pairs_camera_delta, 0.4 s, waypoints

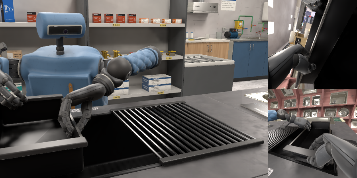R -363 31 855, 60 69 40, 38 20 -90, 24, tips 17 26 123, 25 67 124, 6 67 124, -14 64 121. L -154 110 683, -4 93 -38, 94 17 30, 0, tips 17 -40 123, 24 -53 125, 6 -54 124, -13 -55 122. Camera 533, 1 -97 -25

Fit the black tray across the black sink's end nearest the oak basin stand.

R: position x=-1 y=+24 z=+5 rotation rx=+0.6 ry=+0.0 rz=+0.0 grip=-15 thumb thumb_x=+4 thumb_y=+36 thumb_z=-15 index index_x=-2 index_y=-21 index_z=-7 middle middle_x=+0 middle_y=-11 middle_z=-5 ring ring_x=+1 ring_y=-8 ring_z=-3 | L: position x=+0 y=+23 z=+5 rotation rx=+0.1 ry=-0.5 rz=-0.1 thumb thumb_x=+7 thumb_y=-34 thumb_z=-19 index index_x=-2 index_y=+20 index_z=-10 middle middle_x=+0 middle_y=+11 middle_z=-6 ring ring_x=+1 ring_y=+10 ring_z=-5
